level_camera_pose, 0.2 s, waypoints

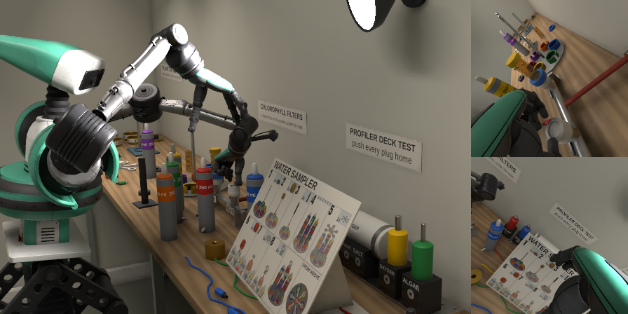R -54 237 1321, 0 100 0, 91 0 41, 96, tips 15 -12 123, 21 106 124, 4 106 125, -13 107 122, -28 104 102. L -31 506 1748, -9 100 -2, 41 2 -91, 20, tips 17 -22 107, 17 -71 108, 6 -43 74, -10 -40 66, -22 -39 59. Base. Camera 623, -1 23 97, 100 4 0
R487559580500600500591500541096t500500500i500500500m500500500r500500500l500500500 L492626687491600498541502409020t500500500i500500500m500500500r500500500l500500500 B500500500

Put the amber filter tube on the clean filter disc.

L492622687491600498541502409020
